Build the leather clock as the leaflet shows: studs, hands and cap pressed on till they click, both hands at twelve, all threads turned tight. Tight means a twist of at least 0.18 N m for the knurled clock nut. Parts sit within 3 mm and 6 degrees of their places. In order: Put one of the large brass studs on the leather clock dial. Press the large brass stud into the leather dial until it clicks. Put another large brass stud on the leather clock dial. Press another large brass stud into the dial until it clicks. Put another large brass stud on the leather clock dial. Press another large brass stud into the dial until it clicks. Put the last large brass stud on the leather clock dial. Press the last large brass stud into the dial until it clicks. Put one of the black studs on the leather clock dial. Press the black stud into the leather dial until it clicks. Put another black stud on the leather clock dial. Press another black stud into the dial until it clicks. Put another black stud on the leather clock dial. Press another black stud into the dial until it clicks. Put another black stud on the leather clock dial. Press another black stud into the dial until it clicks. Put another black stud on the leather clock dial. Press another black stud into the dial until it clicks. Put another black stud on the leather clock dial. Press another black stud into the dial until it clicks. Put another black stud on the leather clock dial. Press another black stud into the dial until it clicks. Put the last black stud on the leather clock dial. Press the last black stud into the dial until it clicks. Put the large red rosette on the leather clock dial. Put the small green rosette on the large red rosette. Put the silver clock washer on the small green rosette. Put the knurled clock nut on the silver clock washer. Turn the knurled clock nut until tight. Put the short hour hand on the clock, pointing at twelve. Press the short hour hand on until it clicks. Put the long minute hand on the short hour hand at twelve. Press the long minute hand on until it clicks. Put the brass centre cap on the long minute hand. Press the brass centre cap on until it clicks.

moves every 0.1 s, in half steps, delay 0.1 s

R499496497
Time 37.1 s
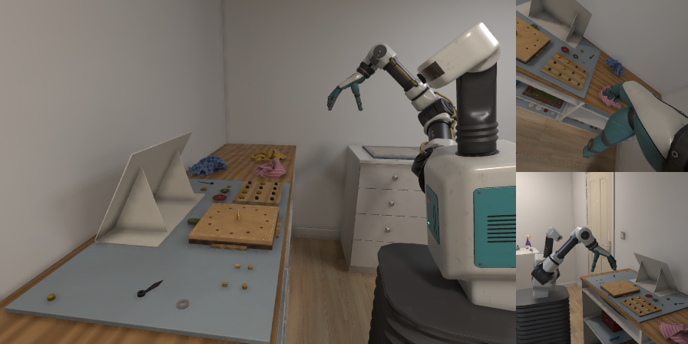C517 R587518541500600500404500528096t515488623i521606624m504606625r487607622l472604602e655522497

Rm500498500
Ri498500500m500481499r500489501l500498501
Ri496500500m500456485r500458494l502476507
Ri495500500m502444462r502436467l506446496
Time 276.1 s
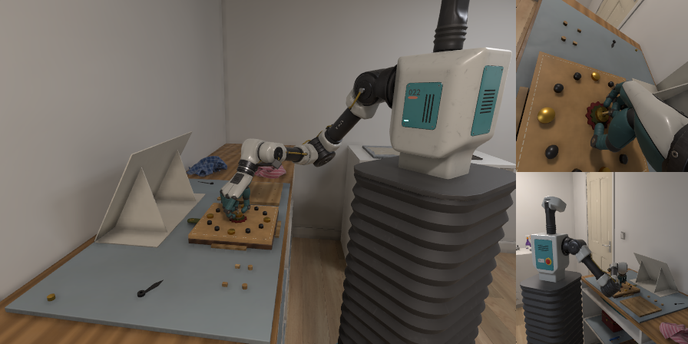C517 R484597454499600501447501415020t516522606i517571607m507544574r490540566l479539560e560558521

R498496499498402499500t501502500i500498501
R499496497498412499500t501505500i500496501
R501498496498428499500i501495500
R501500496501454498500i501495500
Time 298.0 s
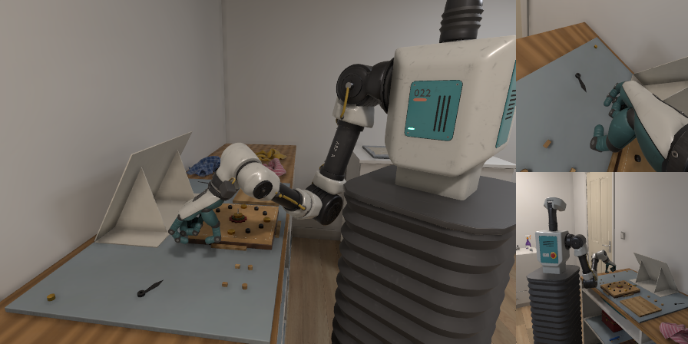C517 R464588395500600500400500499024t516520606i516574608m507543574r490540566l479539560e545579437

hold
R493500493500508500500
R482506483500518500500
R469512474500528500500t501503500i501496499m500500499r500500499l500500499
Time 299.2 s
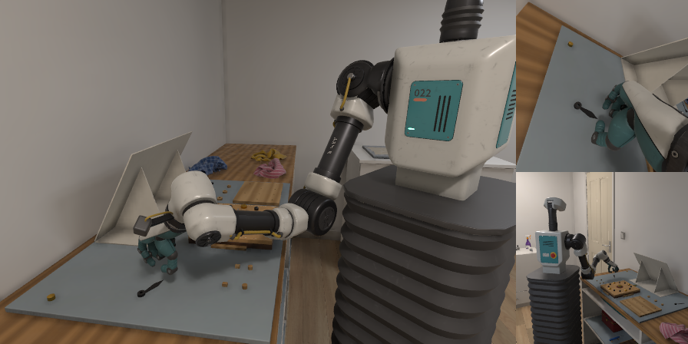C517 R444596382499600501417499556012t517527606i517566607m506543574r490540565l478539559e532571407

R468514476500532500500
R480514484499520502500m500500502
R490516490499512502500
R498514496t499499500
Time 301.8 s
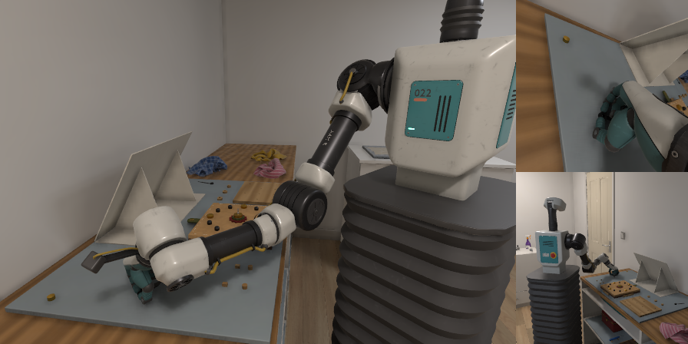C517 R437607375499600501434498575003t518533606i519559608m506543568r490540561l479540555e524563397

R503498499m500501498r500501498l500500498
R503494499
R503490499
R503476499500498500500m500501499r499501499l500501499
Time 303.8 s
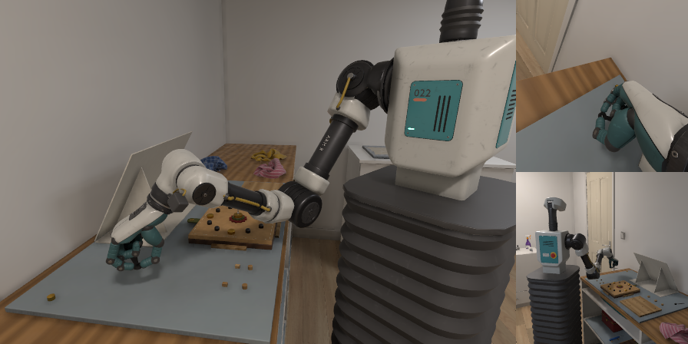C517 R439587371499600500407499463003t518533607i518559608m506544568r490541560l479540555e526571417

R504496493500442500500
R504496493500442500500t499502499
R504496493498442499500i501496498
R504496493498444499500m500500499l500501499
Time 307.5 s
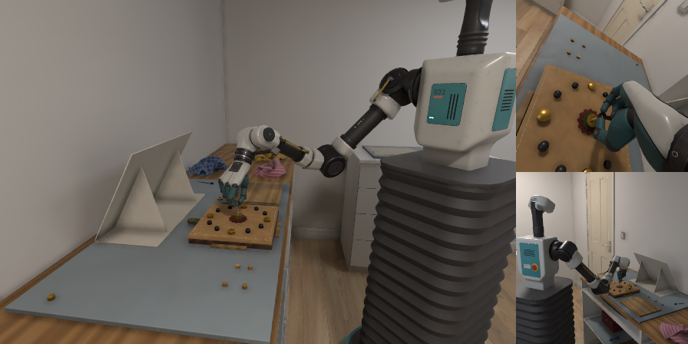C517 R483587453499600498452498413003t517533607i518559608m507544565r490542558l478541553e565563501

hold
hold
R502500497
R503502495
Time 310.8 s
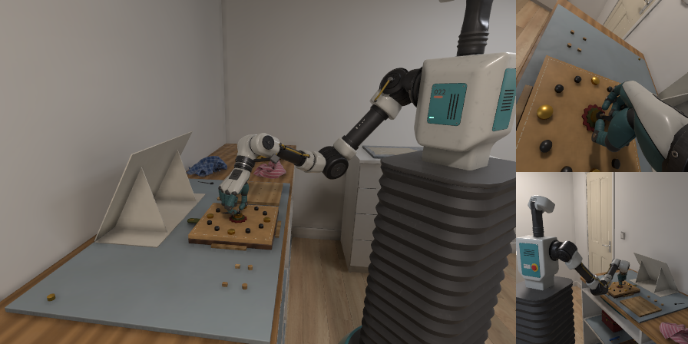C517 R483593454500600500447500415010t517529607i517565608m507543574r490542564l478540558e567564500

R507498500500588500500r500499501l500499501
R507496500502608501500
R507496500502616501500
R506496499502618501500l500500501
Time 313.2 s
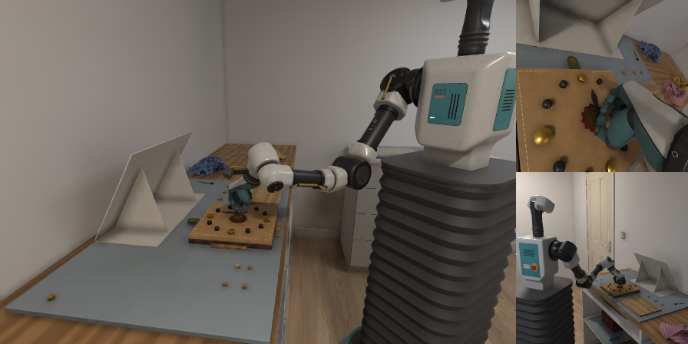C517 R484594454500600500440500580000t518538605i519555607m506543574r490540566l479539559e573563463

R504500498500490500500t500503499m500500497r500500497l501501497
R504500498500488500500t500502500i500497500m500500497r500500497
R504500498501488498500t500501500i500498500m500500497r500500497l500500498
R504500498501492498500t500499500i500499500m500500497r500500497l500500498
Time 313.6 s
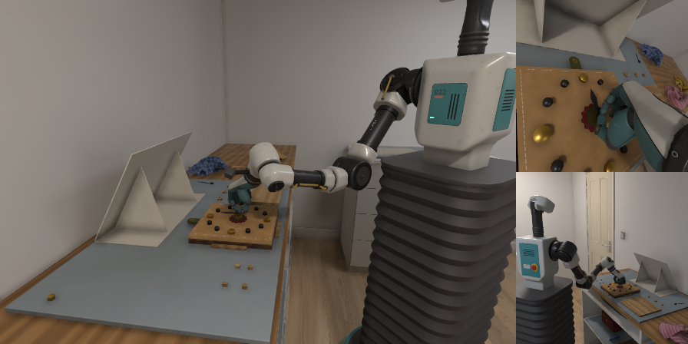C517 R484594454500600500437500577000t518539605i519554606m506543570r490540562l479540555e574564464

Ri500499500m500501498r499501499l500501499
Rm500501500l500501500
Ri500500501m500500502r500501502l500500502
Rm500500503r500500502
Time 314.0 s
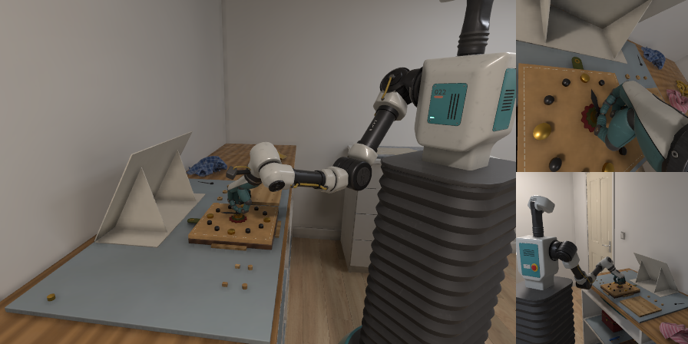C517 R484594454500600500434500575000t518538605i519554607m507544567r490541560l479541554e574564464

Rt500499501r500500502l500499502
R504502498500502500500m500500502r500500502
R504502498500506500500m500500502l501499502
R504502498500508500500
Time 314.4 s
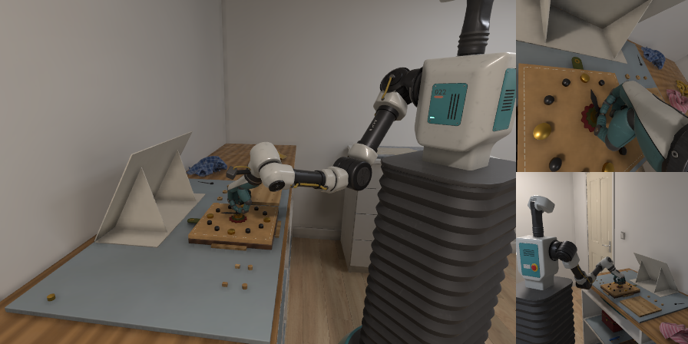C517 R484594454500600500434500575000t518537606i519554607m507544570r490541562l478540556e574564464

R504504498r500500501
R504508498m500500501
hold
R504510498
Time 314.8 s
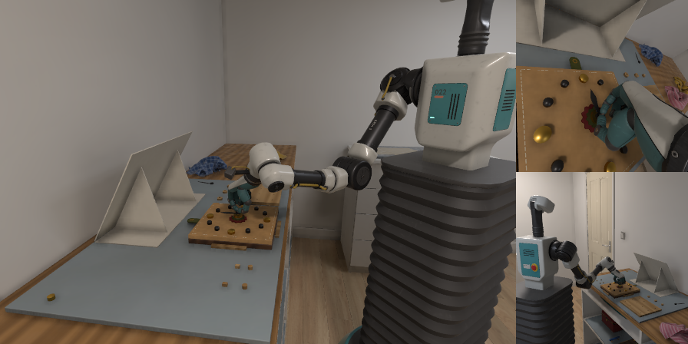C517 R484594454499600500437499578000t518537605i519554607m507544571r490541564l479539558e573563464

hold
Rt500500501
R506508499499500497500t500501500i500499500m500500498r500500498l500501499
Rt500502500i500498500m500500497r500500497l500501498
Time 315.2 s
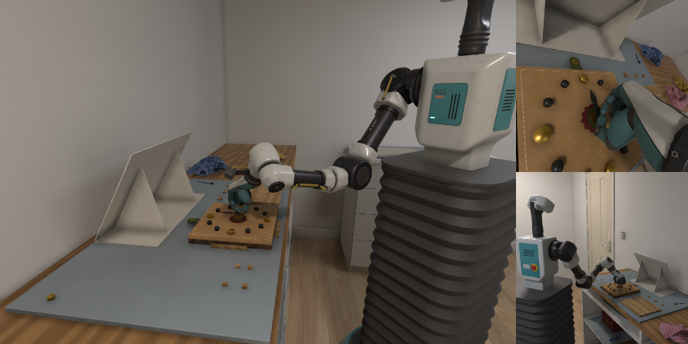C517 R484594454499600500437499578000t517537605i519554606m507544572r490541564l479539558e573563464

Rm500500497
Rm500500497r500500497l500500498
R505508496501502498500m500500497l500500498
R505508496501506498500r500501498l500501498
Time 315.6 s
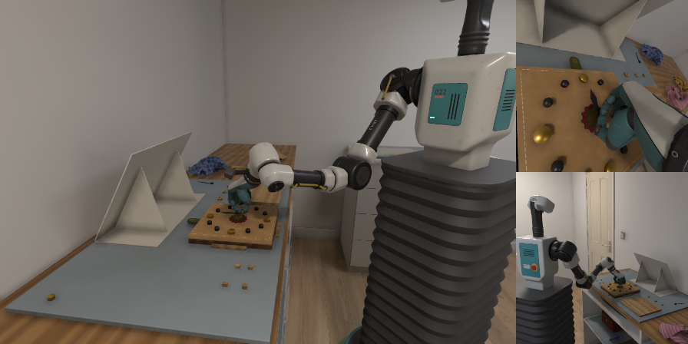C517 R484594454500600500437500578000t517538605i519554606m507544569r490541561l479540555e573563464

Rt501501500
R507508497498506499500t501500500i500499500
Ri500500501m500500501r500500501l500500501
R506508499501502498500m500500502
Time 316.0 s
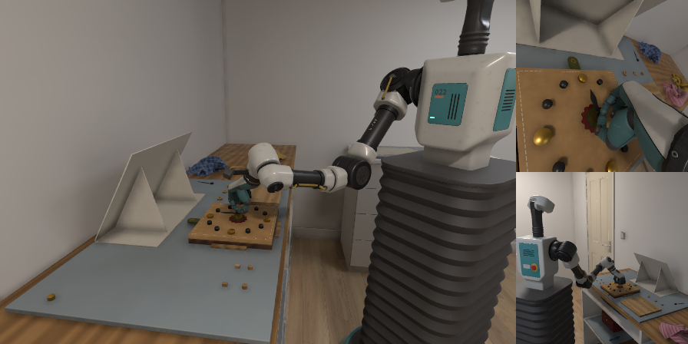C517 R484594454499600500440500580000t517538605i519554606m507544566r490542559l478541554e573563463

Rt500501500i500498500
Rt500502500i500497500m500500499r500500499l501500499
Rt500503500m500500497r499501498l500500498
Rr500501497l500501498
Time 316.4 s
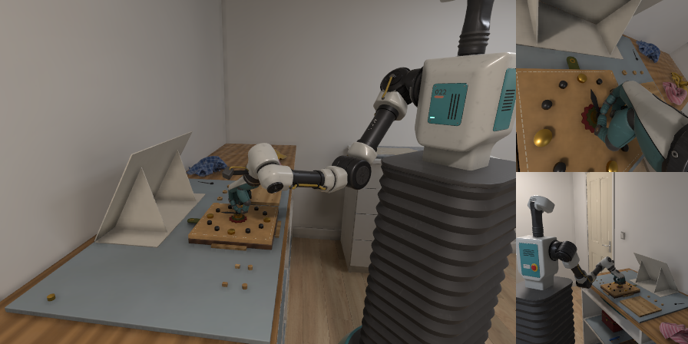C517 R484594454499600500441499581000t517538605i519554606m507544568r490541560l478541554e573563463

R505508496499498497500m500500497l500501498
R505508496499496497500t501502500i500498500m500501498
R504508498501494498500t501501500i500499500m500501500l501500500
R504512498t501500500m500500502r499500501l501499501
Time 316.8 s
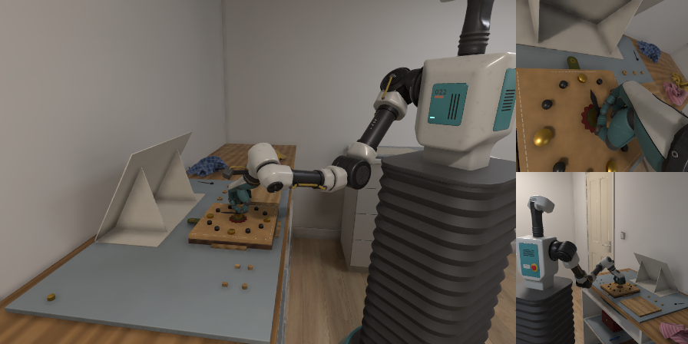C517 R484594454500600500440500580000t517538605i519554606m507544564r490542557l478542552e573563463

R507518497i500500501m500500503r499499503l500499502
R507524497i500499501m500499503l500499503
R505530496t500502500i500497500l500499502
R507532497t501504500i501496500m500500499r500501499l501500499
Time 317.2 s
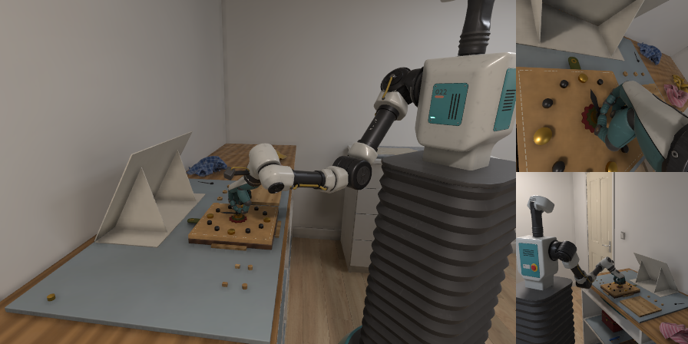C517 R484595454499600500439499579000t517538604i519554605m507544566r490541559l478541554e573563463

Rm500501498r500501497
Rm500500497
R505530496m500501497r500501498l500501498
Rt500504500r500501498
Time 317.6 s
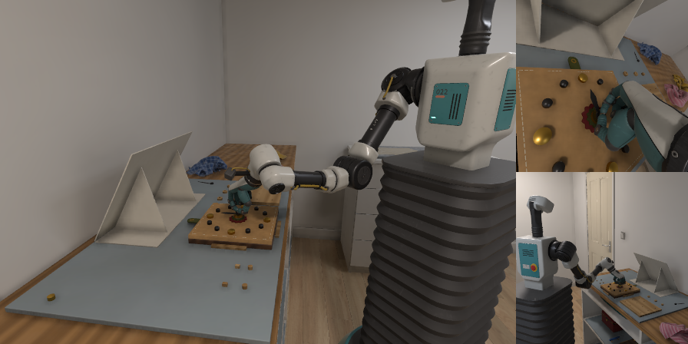C517 R484595454498600500439499579000t518538604i520554605m507544565r490542558l479541553e573563463

R505528496
R505518496
R505506496
R505498496
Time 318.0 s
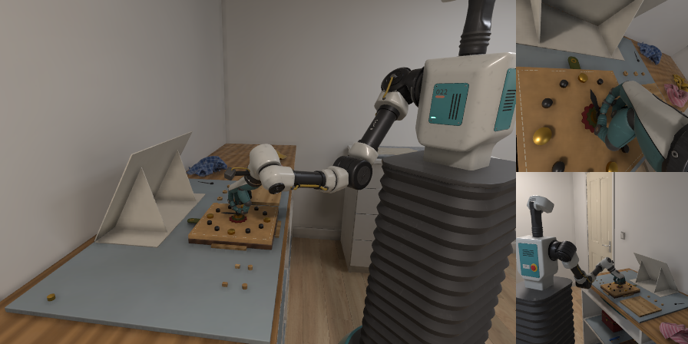C517 R484595454499600500439499579000t518538604i520554605m507545563r490543556l478542551e573563463

R504492498t500503499
R504486498t500501499i500499499
R504480498t500499499i500501499
R504474498t500497499i500503498
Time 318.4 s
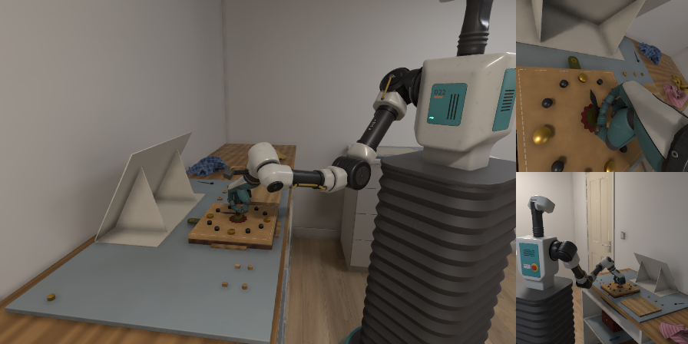C517 R484594454501600501438500579000t517538605i520554607m507545563r490543556l478542551e573563463

R504474498t501494500i500505499
R503478499t500490502i499511501m500499505r500499502l500499501
R503480499i498510502m500500506r500498506l501498506
R502484501t499494502i498508502m499500506r500499504
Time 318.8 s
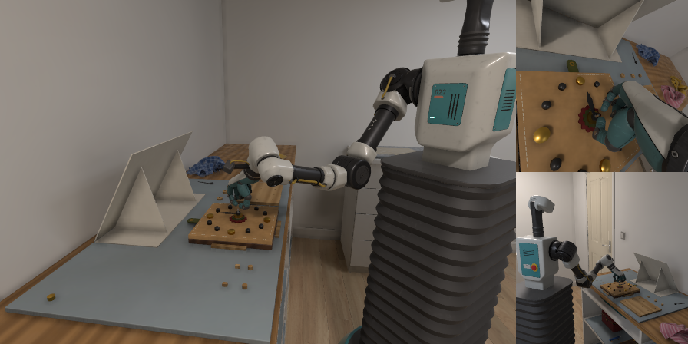C517 R485590454500600500438500579007t518531605i519562606m507544565r490542557l478541552e572562463

Rm499500506r500499503l500499503
Rr500500502l500500502
Rt500499500m500499504l500500502
Rr500500502l501499502
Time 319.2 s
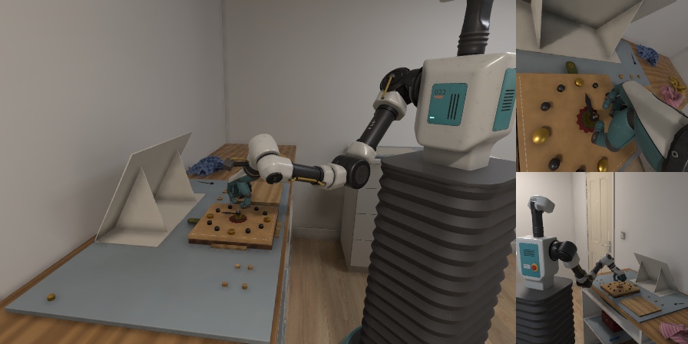C517 R484588454500600500438500579014t517527607i518567608m506544572r490541561l478539557e572562462

R500496510r500500502l500500502
R498494528r500500502
R492492550r500500502l500500501
R489492570
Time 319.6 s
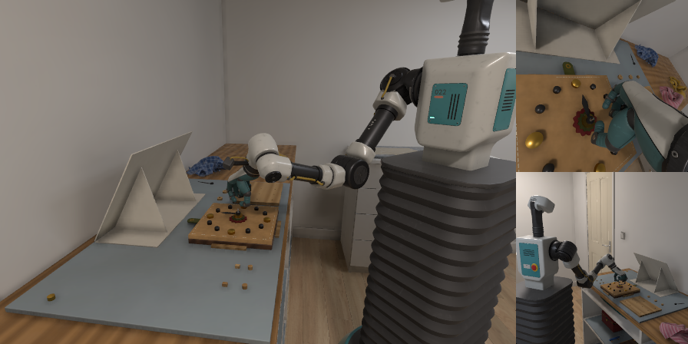C517 R484588457500600501439500579014t517526606i518567608m506543574r490541564l478539559e572562464

R487492576r500499501
R490494568
R492494550
R495496535500500500500
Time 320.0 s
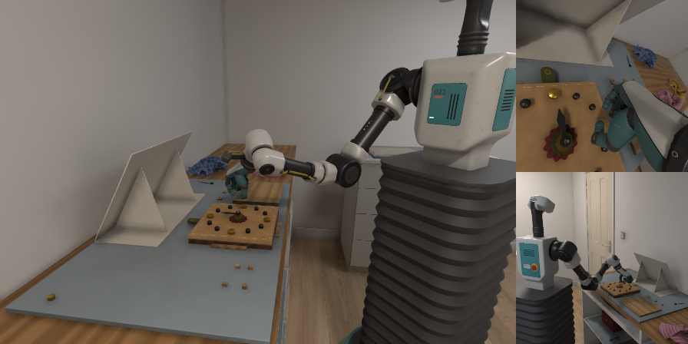C517 R481587471500600500438500579014t517526606i518567608m506543574r490540566l478539560e569564474

R498496521
R500496510
hold
hold
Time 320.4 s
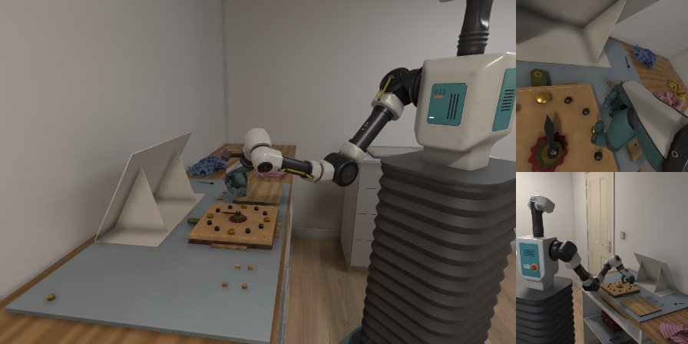C517 R480587475500600500438500579014t517526606i518567608m506543574r490540566l478539560e569565479

hold
B505499497
B514496491
B524493484
B532490478
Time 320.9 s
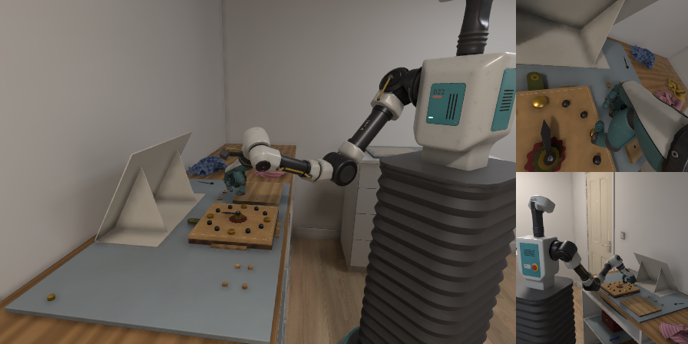C517 R478587477500600500440500580014t517526606i518567608m506543574r490540566l478539560e566565479

B539489474
B542488472
B544487471
B542487473
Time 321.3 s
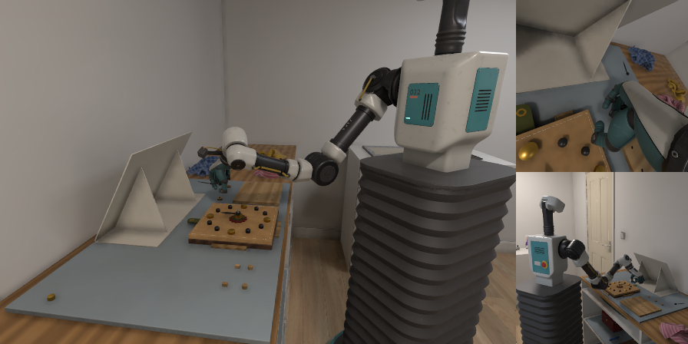C517 R462588486500600500446500584014t517526606i518567608m506543574r490540566l478539560e553565481

B537489475
B532490478
R507494500 B524493484
B514496491
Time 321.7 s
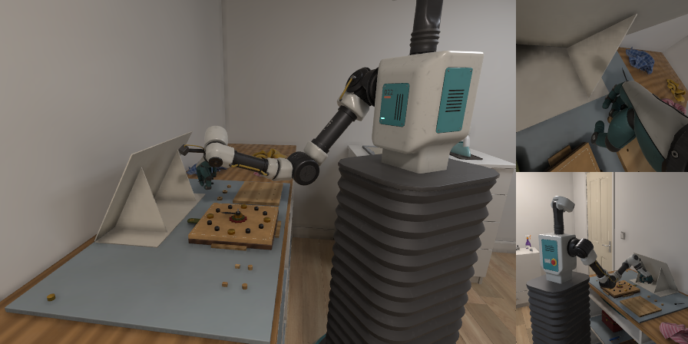C517 R449588495501600500452500588014t517526606i518567608m506543574r490540566l478539560e538565484

hold
hold
hold
hold
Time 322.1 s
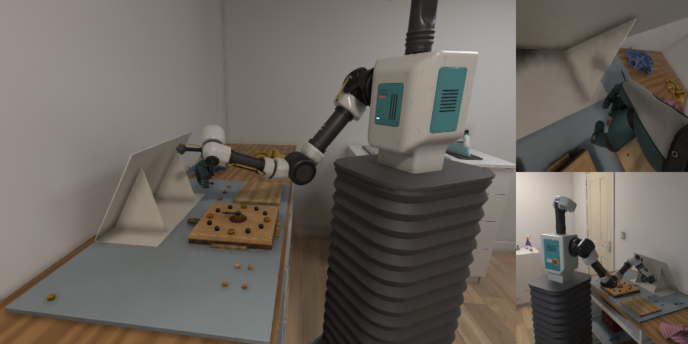C517 R448587496500600500453500588014t517526606i518567608m506543574r490540566l478539560e536565484

hold
hold
hold
hold
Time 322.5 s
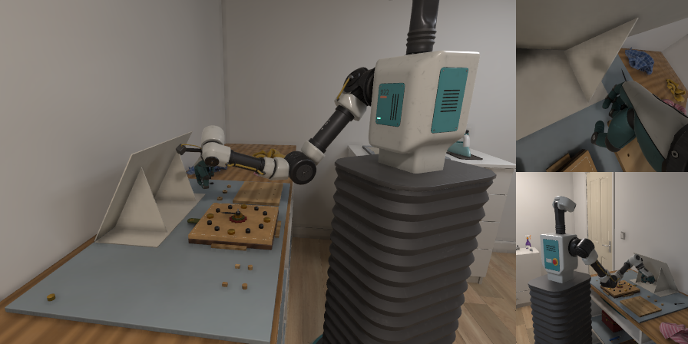C517 R448588496501600500453500588014t517526606i518567608m506543574r490540566l478539560e535565484

hold
hold
hold
R499504523499498502500
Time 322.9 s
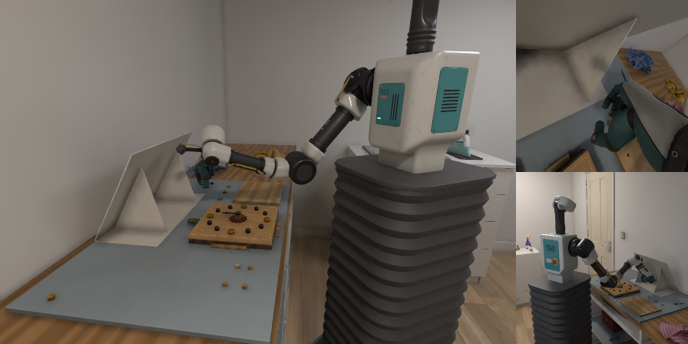C517 R448587496500600500453500588014t517526606i518567608m506543574r490540566l478539560e535565484

R496512553495494504500
R494520590495490504500
R493522609498488506500
R488518613514492507500
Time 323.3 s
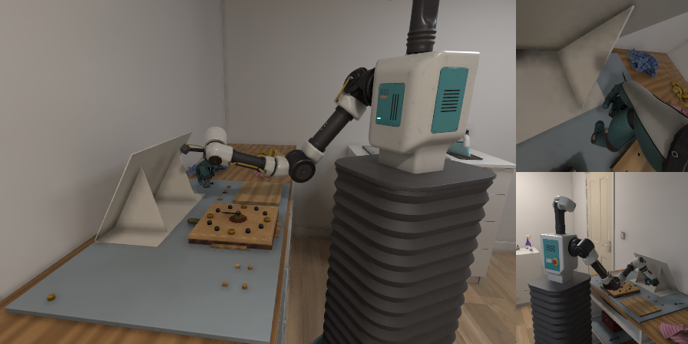C517 R446591508499600498449501586014t517526606i518567608m506543574r490540566l478539560e537566493

R485514604531500511500
R484514598539510521500
R484516602536514532500
R486516616529512536500
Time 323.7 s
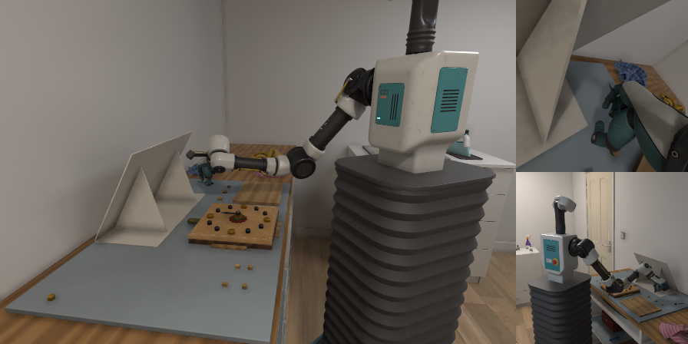C517 R443595530489598517452480585014t517526606i518567608m506543574r490540566l478539560e540566506

R490514629517512536500
R497512636504518529500
R503506630493526522500
R509502600482534505500
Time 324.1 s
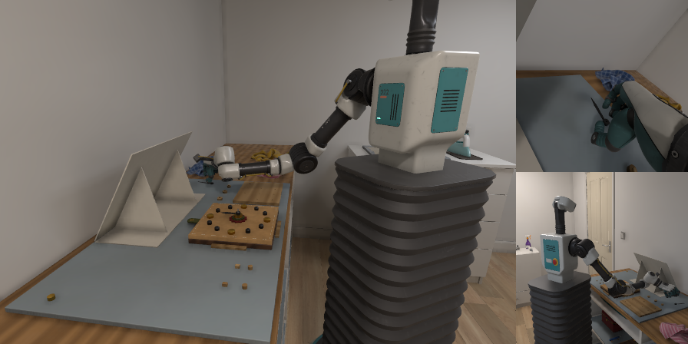C517 R440598556471592528467463587014t517526606i518567608m506543574r490540566l478539560e544564518

R514498565475538490500
R517498521470538477500
R518498491469532471500
R516498472473524472500
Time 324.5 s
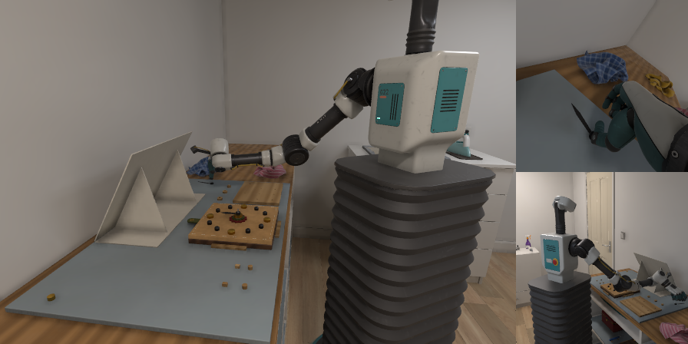C517 R443599567484597517488481597014t517526606i518567608m506543574r490540566l478539560e536557521

R516498470477518477500
R513504477482512483500
R508508484488506489500
R506512492495502494500
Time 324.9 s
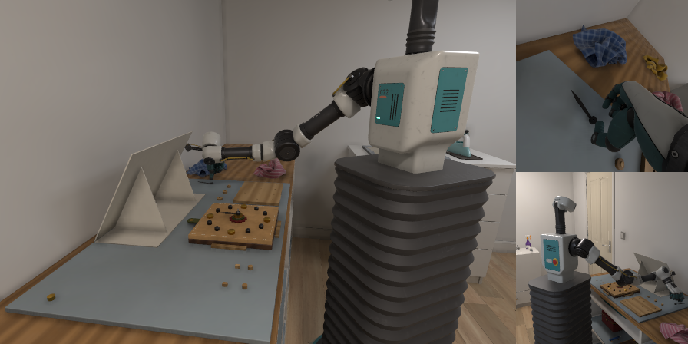C517 R446600562499600503498497600014t517526606i518567608m506543574r490540566l478539560e527551516

R505510496
hold
R503498499
hold
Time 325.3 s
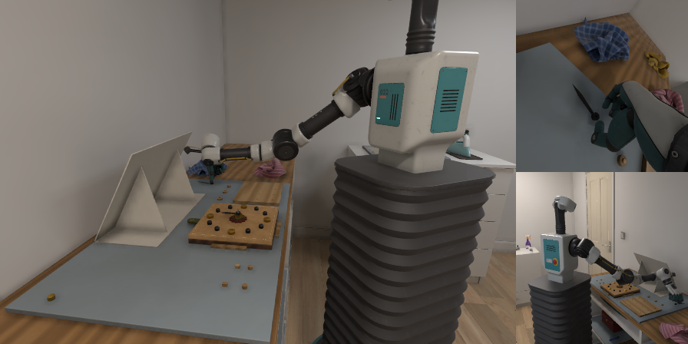C517 R446603561501600501498499600014t517526606i518567608m506543574r490540566l478539560e526551515

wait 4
R506494499
hold
hold
hold
R497508498
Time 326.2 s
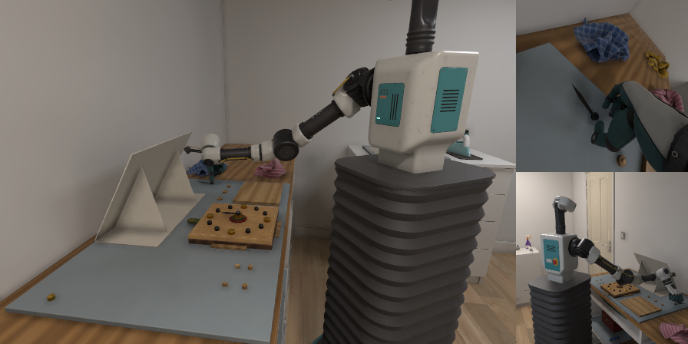C517 R447602561501600502498498600014t517526606i518567608m506543574r490540566l478539560e526551515

R492520497t500505500i500495500
R495524497
R499518497i500495500
Ri500495500
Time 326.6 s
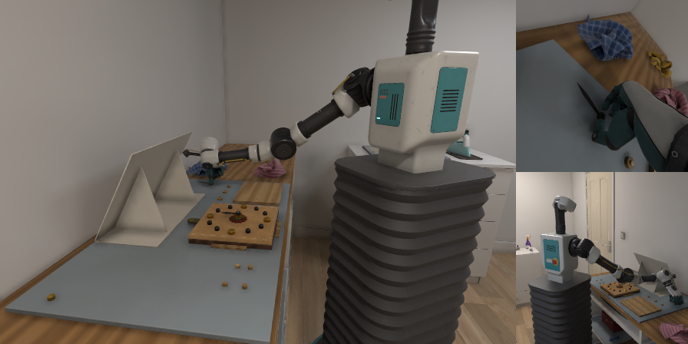C517 R445607561501600501498499600008t517530607i518564608m506543574r490540566l478539560e524549513

Rt500501500i500495500
R506500499t501502500i501495500
Rt500503500i500495500
Rt500501500i500499500
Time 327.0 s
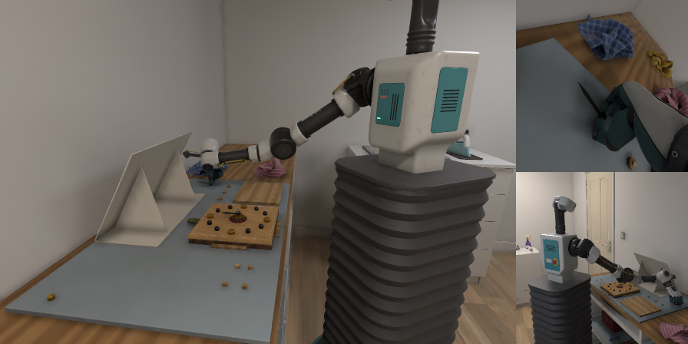C517 R445607561501600502498498600004t517532606i518559608m506543574r490540566l478539560e523549512

Rt500501499i500498499m500500499r500500499l501500499
Rt501503498i501497498m500500497r500500497l501500497
hold
Ri501496499m500500497r500500497
Rt500503499m500500497r500500497l501501497
hold
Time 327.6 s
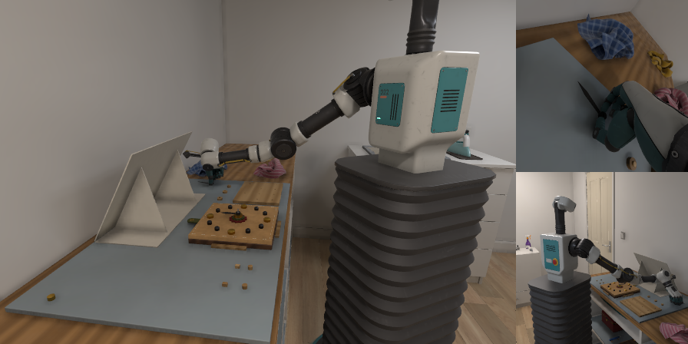C517 R445607561501600502498498600003t518533606i519559607m506543571r490540563l479539557e523549512

Rm500500497r500500497
Rm500500497r500501498l500501498
R502498497
R502496497m500501498r500501498
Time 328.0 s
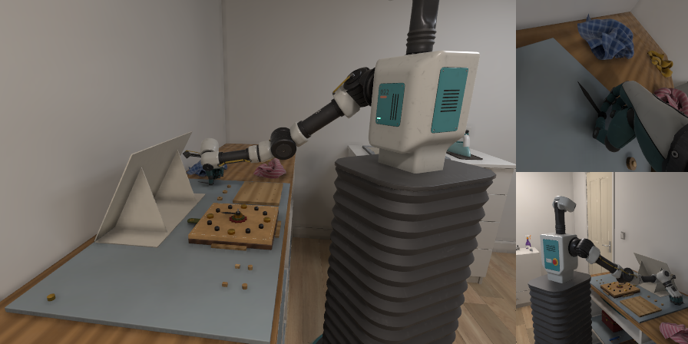C517 R445607561501600502498498600003t518533606i519559608m506544567r490540559l479540554e523549512

R502492497
R504488498
R507474500m500500499r499501499l500501499
R512454503
R526448501500496500500
